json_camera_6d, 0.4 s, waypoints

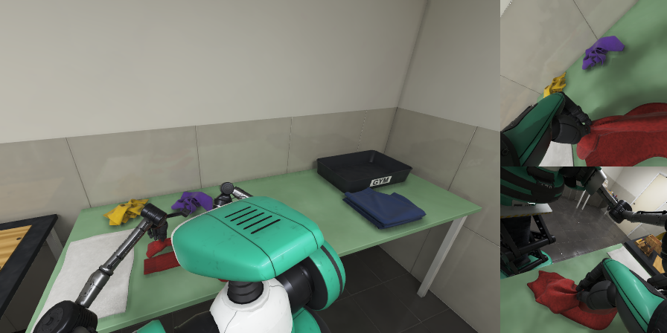R -128 304 900, 7 92 38, -58 34 -74, 0, tips 14 40 125, 21 51 126, 3 51 125, -12 47 122, -28 49 110. L -349 283 937, -7 89 44, 35 44 -83, 0, tips 13 -40 125, 22 -51 126, 2 -50 125, -13 -47 121, -28 -49 109. Base. Camera 774, 1 -89 -45
{"right": {"position": [-0.128, 0.304, 0.900], "rotation": [0.809, 0.171, -0.563, -0.585, 0.340, -0.736], "gripper": 0.000, "thumb": [0.014, 0.040, 0.125], "index": [0.021, 0.051, 0.126], "middle": [0.003, 0.051, 0.125], "ring": [-0.012, 0.047, 0.122], "little": [-0.028, 0.049, 0.110]}, "left": {"position": [-0.349, 0.283, 0.937], "rotation": [0.935, -0.093, 0.342, 0.347, 0.439, -0.829], "gripper": 0.000, "thumb": [0.013, -0.040, 0.125], "index": [0.022, -0.051, 0.126], "middle": [0.002, -0.050, 0.125], "ring": [-0.013, -0.047, 0.121], "little": [-0.028, -0.049, 0.109]}, "base": [0.000, 0.000, 0.000]}

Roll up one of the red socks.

{"right": {"position": [-0.117, 0.321, 0.899], "rotation": [0.782, 0.007, -0.623, -0.587, 0.344, -0.733], "gripper": 0.000, "thumb": [0.020, 0.078, 0.105], "index": [0.019, 0.029, 0.115], "middle": [0.005, 0.041, 0.120], "ring": [-0.012, 0.048, 0.122], "little": [-0.028, 0.050, 0.110]}, "left": {"position": [-0.348, 0.294, 0.938], "rotation": [0.924, -0.005, 0.381, 0.344, 0.444, -0.828], "gripper": 0.000, "thumb": [0.020, -0.077, 0.105], "index": [0.018, -0.029, 0.115], "middle": [0.005, -0.040, 0.120], "ring": [-0.013, -0.047, 0.121], "little": [-0.028, -0.050, 0.109]}, "base": [0.000, 0.000, 0.000]}
